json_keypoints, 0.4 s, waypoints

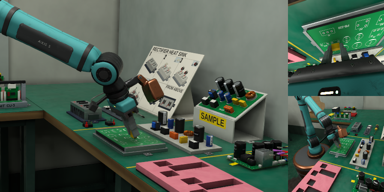R 469 -411 54, 40 -14 -90, 34 94 0, 25. Camera -610 -1416 442, 73 66 -18, 67 -74 4
{"arm": {"points": [420.7, -394.0, 162.9, 461.6, -432.0, 54.4, 476.6, -390.1, 54.4]}}

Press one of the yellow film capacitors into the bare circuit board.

{"arm": {"points": [420.9, -394.2, 154.0, 466.0, -420.7, 45.6, 472.7, -401.9, 45.6]}}
